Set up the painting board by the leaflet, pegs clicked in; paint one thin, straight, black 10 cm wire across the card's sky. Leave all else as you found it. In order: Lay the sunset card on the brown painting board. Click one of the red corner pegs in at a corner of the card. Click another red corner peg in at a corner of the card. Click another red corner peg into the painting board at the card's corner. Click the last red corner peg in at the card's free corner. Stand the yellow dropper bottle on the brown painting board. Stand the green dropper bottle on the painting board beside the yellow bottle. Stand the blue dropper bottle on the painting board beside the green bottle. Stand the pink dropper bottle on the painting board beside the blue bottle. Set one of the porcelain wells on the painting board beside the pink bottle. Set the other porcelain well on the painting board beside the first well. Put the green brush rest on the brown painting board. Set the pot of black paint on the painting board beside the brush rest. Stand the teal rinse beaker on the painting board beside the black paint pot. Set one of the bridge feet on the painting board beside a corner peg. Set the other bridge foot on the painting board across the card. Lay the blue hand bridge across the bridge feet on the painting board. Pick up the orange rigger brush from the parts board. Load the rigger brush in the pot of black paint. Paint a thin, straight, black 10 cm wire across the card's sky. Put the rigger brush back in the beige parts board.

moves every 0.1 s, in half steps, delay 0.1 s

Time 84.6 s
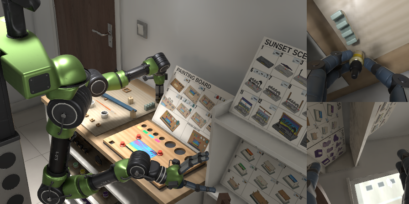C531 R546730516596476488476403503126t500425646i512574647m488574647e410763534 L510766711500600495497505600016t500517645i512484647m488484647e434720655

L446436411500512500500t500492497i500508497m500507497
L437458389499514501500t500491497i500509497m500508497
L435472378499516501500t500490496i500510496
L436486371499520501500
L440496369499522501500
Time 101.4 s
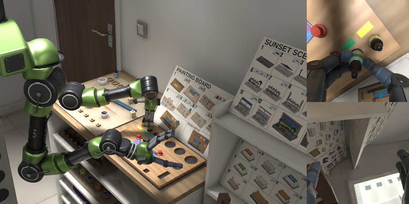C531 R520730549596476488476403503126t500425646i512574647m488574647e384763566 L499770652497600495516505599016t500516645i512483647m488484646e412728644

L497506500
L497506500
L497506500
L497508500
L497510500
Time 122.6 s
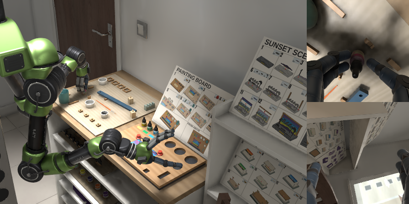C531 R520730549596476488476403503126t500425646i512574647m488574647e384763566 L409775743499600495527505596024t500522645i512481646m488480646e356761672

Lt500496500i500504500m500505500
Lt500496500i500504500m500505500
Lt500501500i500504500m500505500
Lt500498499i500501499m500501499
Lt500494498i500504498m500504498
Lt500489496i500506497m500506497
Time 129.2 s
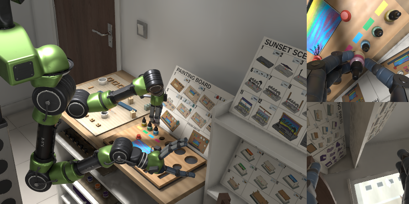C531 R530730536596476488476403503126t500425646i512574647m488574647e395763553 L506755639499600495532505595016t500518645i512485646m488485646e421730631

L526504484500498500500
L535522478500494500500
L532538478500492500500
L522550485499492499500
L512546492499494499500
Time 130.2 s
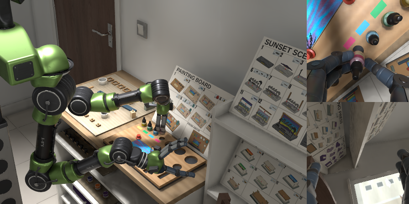C531 R530730536596476488476403503126t500425646i512574647m488574647e395763553 L513765635499600495527505596016t500518645i512485646m488485646e424726629

L496508501
L494518500
L494526500499500501500
L496526498
L496520498
L497514500
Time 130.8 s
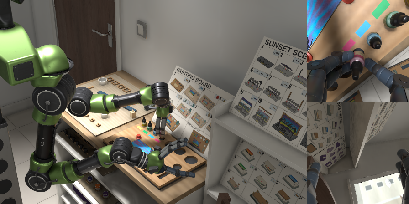C531 R530730536596476488476403503126t500425646i512574647m488574647e395763553 L512769635498600494527506596016t500518645i512485646m488485646e423727629

L497508500
L497506500
L497506500
L497506500
L497506500
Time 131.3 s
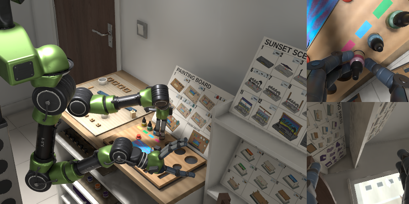C531 R530730536596476488476403503126t500425646i512574647m488574647e395763553 L512771635498600494527506596016t500518645i512485646m488485646e423727629

L497508500
L497510500
L497512500
L497512500
L497512500
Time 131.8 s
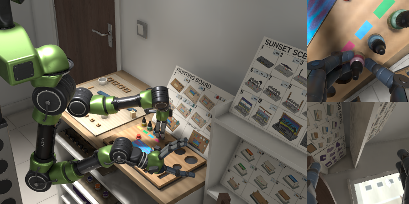C531 R530730536596476488476403503126t500425646i512574647m488574647e395763553 L512773635498600494527506596016t500518645i512485646m488485646e423728629

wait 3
Lt500496499i500504499m500504499
Lt500499500i500501500m500501500
Lt500502500i500498500m500498500
Lt500503500i500497500m500497500
Lt500504500i500496500m500496500
Lt500508500i500491500m500491500
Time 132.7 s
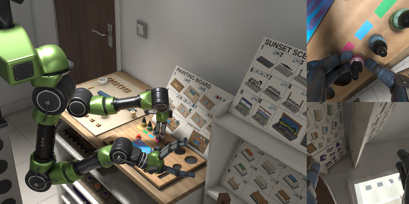C531 R530730536596476488476403503126t500425646i512574647m488574647e395763553 L512774635498600494527506596021t500520644i512482646m488482647e423728629

Lt500510501m500493500
Lt500511501
Lt500509501m500498500
Lt500508501
L497488503t500516501i500491500m500491500
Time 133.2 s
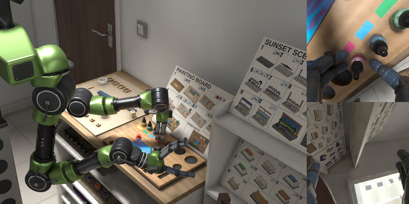C531 R530730536596476488476403503126t500425646i512574647m488574647e395763553 L512774634498600494527506596038t500529645i512474646m488475647e423728629

L497466503t500520500i500488500m500487500
L490436510500504500500t500519500i500489500m500489500
L477406519500508500500t500502500
L451400538500512500500t500493500
L425410560500512500500
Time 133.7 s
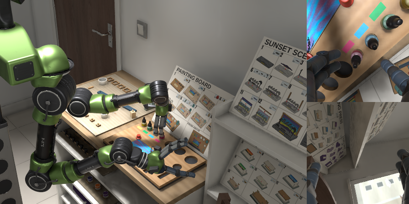C531 R530730536596476488476403503126t500425646i512574647m488574647e395763553 L510762637498600495530506595065t500545645i512463646m488463647e422729630

L404434579500510500500
L391454589500508500500
L385472594501506501500t500499500
L384484595501504501500
L382492597503504500500
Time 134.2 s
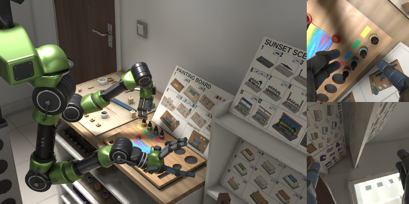C531 R530730536596476488476403503126t500425646i512574647m488574647e395763553 L490753654499600495535505593060t500540645i512462646m488462647e411741638

L381496598
L381498598501500499500
L381498598501498499500
L382500597503496497500
L382500597
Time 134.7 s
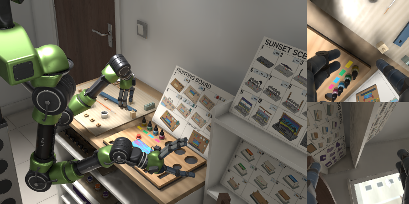C531 R530730536596476488476403503126t500425646i512574647m488574647e395763553 L467752673501600496536504593060t500540645i512462646m488462647e396752646

L382500597504494499500
L382500597503494500500
L384502595501492501500
L384506595500490503500
L385514594501488504500
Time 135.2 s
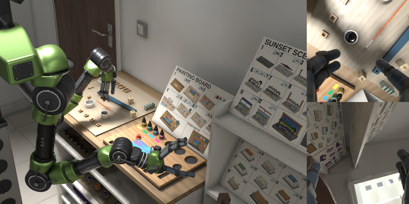C531 R530730536596476488476403503126t500425646i512574647m488574647e395763553 L444753692501600497532502595060t500540645i512462646m488462647e383757652

L385524594501488504500
L393540587500490503500
L404560576500492503500
L426570558
L452570537501502501500
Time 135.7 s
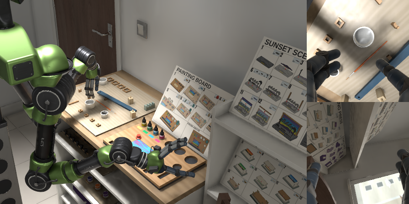C531 R530729536596476488476403503126t500425646i512574647m488574647e395763553 L424761709500600496525504597060t500540645i512462646m488462647e369761653

L474556519
hold
hold
hold
hold
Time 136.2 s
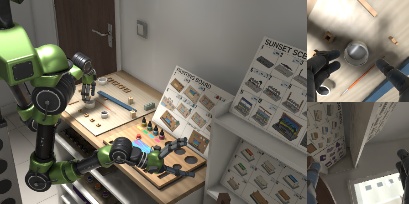C531 R530730536596476488476403503126t500425646i512574647m488574647e395763553 L421768712499600497527503596060t500540645i512462646m488462647e364763651

hold
hold
hold
L500500497
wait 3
L497516497
L495530494t500496500i500504500m500504500
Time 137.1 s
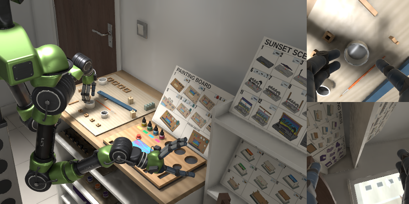C531 R530730536596476488476403503126t500425646i512574647m488574647e395763553 L421769712499600497527503596060t500540645i512462646m488462647e364763650

L495538494t500495500i500505500m500505500
L496532496501502499500t500495500i500505500m500505500
Lt500495500i500505500m500505500
L497510500t500495500i500505500m500505500
Lt500495500i500505500m500505500
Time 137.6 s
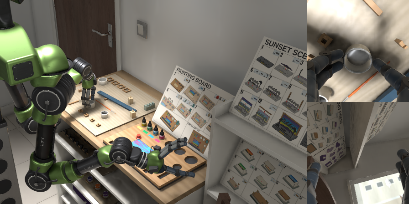C531 R530729536596476488476403503126t500425646i512574647m488574647e395763553 L421775711499600498527502596047t500533645i512469647m488469647e361764648

Lt500495500i500505500m500505500
Lt500499500i500501500m500501500
Lt500496499i500503499m500504499
Lt500492498i500506498m500507498
Lt500489497i500509498m500509498
hold
Lt500489497m500509498
L500486497500498500500
L500464497t500490498
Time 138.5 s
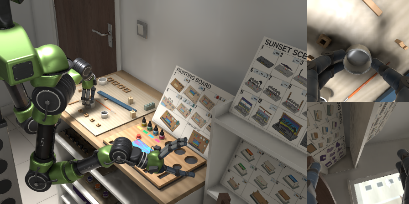C531 R530730536596476488476403503126t500425646i512574647m488574647e395763553 L421775711499600498528502596042t500530645i512471646m488471646e361764648

L510436490500496500500
L523410478
L544400459500502500500
L566404441501506499500
L582418426500512497500
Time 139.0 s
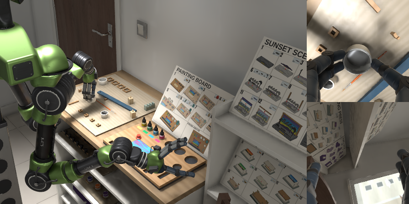C531 R530729536596476488476403503126t500425646i512574647m488574647e395763553 L425761707500600498527502596042t500530645i512471646m488471646e371761653

L593436415502516496500
L599454410502518496500
L602468407502518496500
L603478406500516497500
L606484406499516499500
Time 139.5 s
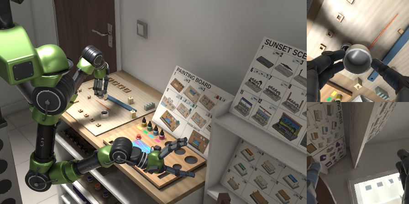C531 R530730536596476488476403503126t500425646i512574647m488574647e395763553 L444750691502600499537500593042t500530645i512471646m488471646e384757651

L608490404497514500500
L608494404497514503500
L608498404497512503500
L606498406497512503500
L606498406499510501500
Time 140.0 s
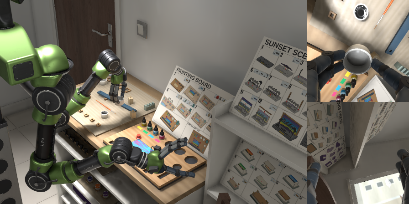C531 R530730536596476488476403503126t500425646i512574647m488574647e395763553 L466749672500600498545502589042t500530645i512471646m488471646e397751645

L608498404500508500500
L606498403500506500500
L605498404499506499500
L605498404
L605502407
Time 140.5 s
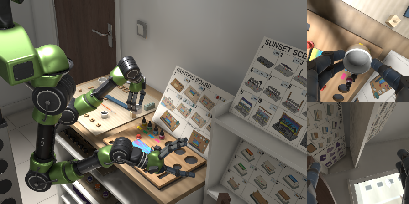C531 R530730536596476488476403503126t500425646i512574647m488574647e395763553 L488749653498600498550503587042t500530645i512471646m488471646e411741637

L605506407
L605514407
L603526408
L600540411
L587558421500496497500
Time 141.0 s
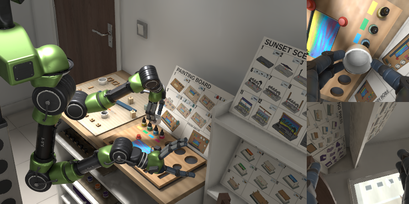C531 R530730536596476488476403503126t500425646i512574647m488574647e395763553 L509752634498600498551503586042t500530645i512471646m488471646e423727628

L573578434500494497500
L550584453500492497500
L528578474
L510558490
L501534499499498499500
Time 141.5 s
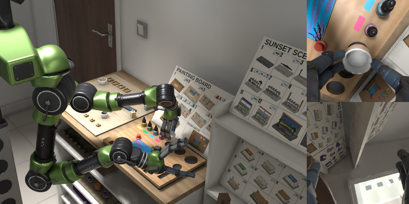C531 R530730536596476488476403503126t500425646i512574647m488574647e395763553 L521766623498600498547503588042t500530645i512471646m488471646e429718623

hold
hold
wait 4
L496498501
hold
L496498501
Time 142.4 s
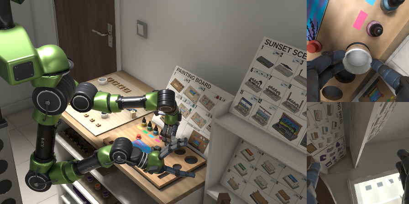C531 R530730536596476488476403503126t500425646i512574647m488574647e395763553 L522770623499600497547503588042t500530645i512471646m488471646e429718623

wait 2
L496498501501500499500
L494500500
L494502500
L494504500501500499500
L496506501
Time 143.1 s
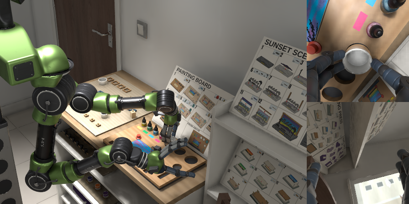C531 R530730536596476488476403503126t500425646i512574647m488574647e395763553 L521770623499600498547502588042t500530645i512471646m488471646e428719623

L497506500
L497506500
L497508500
L497508500
L497512500
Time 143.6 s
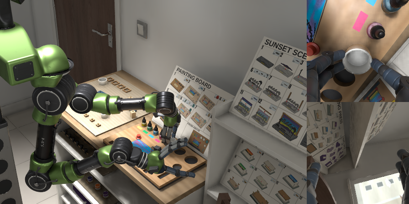C531 R530730536596476488476403503126t500425646i512574647m488574647e395763553 L521772623500600498547502588042t500530645i512471646m488471646e428719623

L497512500
L496512501
hold
hold
hold
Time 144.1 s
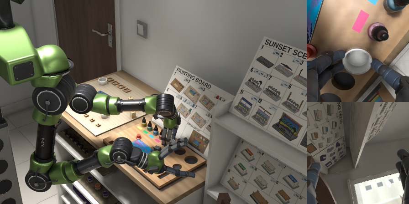C531 R530730536596476488476403503126t500425646i512574647m488574647e395763553 L521774623500600498547502588042t500530645i512471646m488471646e428719623

L497500500t500492499i500507499m500507499
Lt500497500i500502500m500502500
Lt500501500i500499500m500499500
Lt500502500i500498500m500498500
Lt500503500i500496500m500497500
Lt500504500i500496500m500496500
Lt500507500i500493500m500493500
Lt500508500
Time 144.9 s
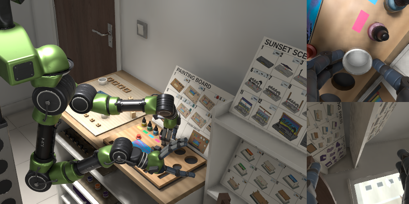C531 R530730536596476488476403503126t500425646i512574647m488574647e395763553 L521774623499600498547502588050t500534645i512467646m488467647e428719623

Lt500507500
Lt500503500
L497496503t500499500
L496478504
L491460508
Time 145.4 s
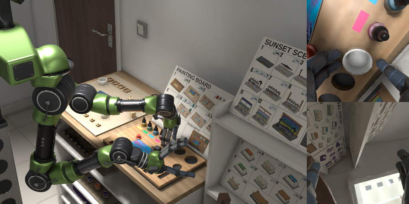C531 R530730536596476488476403503126t500425646i512574647m488574647e395763553 L521774624500600498547502588061t500540645i512463646m488462647e428719623

L475450526
L452452551
L428466578
L413478598500498500500
L406488610500496500500
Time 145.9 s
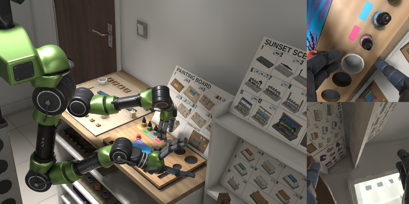C531 R530730536596476488476403503126t500425646i512574647m488574647e395763553 L514766632500600498547501588060t500539645i512462646m488462646e420731628

L404494614500494503500
L404498617500492503500
L407500617500492503500
L409500619500490500500
L410500620500490500500
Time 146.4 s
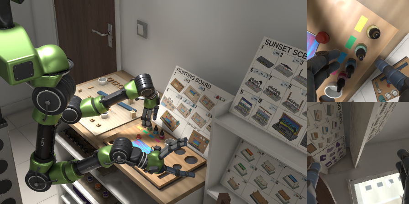C531 R530730536596476488476403503126t500425646i512574647m488574647e395763553 L496765654500600498543502590060t500539645i512462646m488462646e408744639

L411498622500490500500
L413498623501488501500
L414498625501486501500
L417500625501486501500
L418500626500486500500
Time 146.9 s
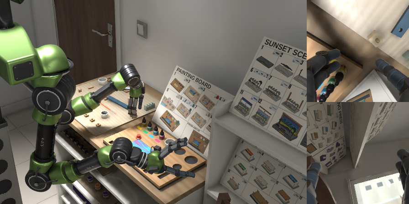C531 R530730536596476488476403503126t500425646i512574647m488574647e395763553 L479765679500600498536502593060t500539645i512462646m488462646e398750648

L421500626500486500500
L422498628500484500500
L424498626501484501500
L425498628501484501500
L427498629501484501500
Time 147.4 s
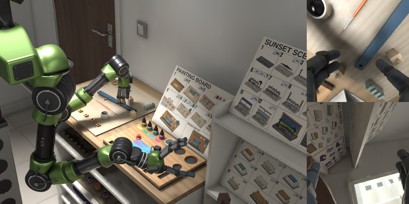C531 R530730536596476488476403503126t500425646i512574647m488574647e395763553 L464765704500600498526502597060t500539645i512462646m488462646e391752658

L429498632500486500500
L431498634500486500500
L432500632500486500500
L433498634501486501500
L436498634503488500500
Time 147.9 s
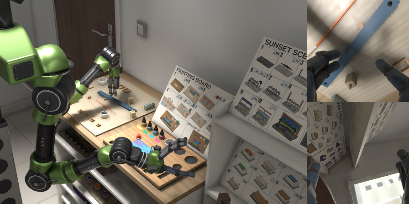C531 R530730536596476488476403503126t500425646i512574647m488574647e395763553 L451765730500600497516503599060t500539645i512462646m488462647e388750669

L438498635501488499500
L441498635501490499500
L441498635500490500500
L443500633501492501500
L448504623
